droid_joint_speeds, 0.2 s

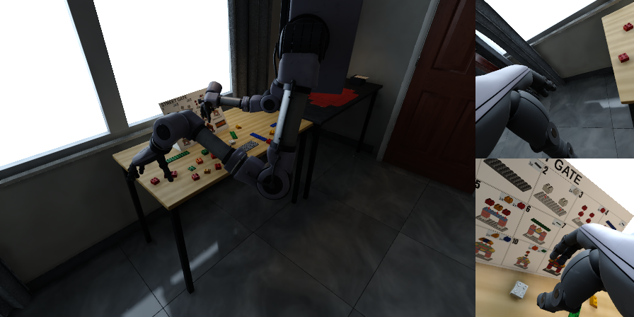R joints 18 2 73 -26 -66 51, 569 -361 174, 0 0 -100, 70 -72 0, 56, tips 15 11 125, 24 82 126, 5 83 125, -11 40 66, -27 38 59. L joints -1 20 121 16 -82 10, 460 340 288, 0 0 -100, -100 0 0, 96, tips 15 12 123, 26 -105 124, 5 -106 125, -16 -106 122, -40 -102 103. Torso joints 636. Base. Camera 4 895 789, 24 -80 -55, -96 -28 -1

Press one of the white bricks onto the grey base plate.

[0.01, 0.00, 0.05, 0.01, -0.05, -0.03, 0.41, 0.000, 0.000, 0.000, 0.000, 0.000, 0.000, 0.000, 0.000, 0.000, 0.000, 0.000, 0.000, 0.000, 0.000, 0.000, 0.07, 0.07, 0.12, 0.06, -0.18, 0.07, 0.00, 0.000, 0.000, 0.000, 0.000, 0.000, 0.000, 0.000, 0.000, 0.000, 0.000, 0.000, 0.000, 0.000, 0.000, 0.000, -0.060, 0.001, 0.001, 0.00]
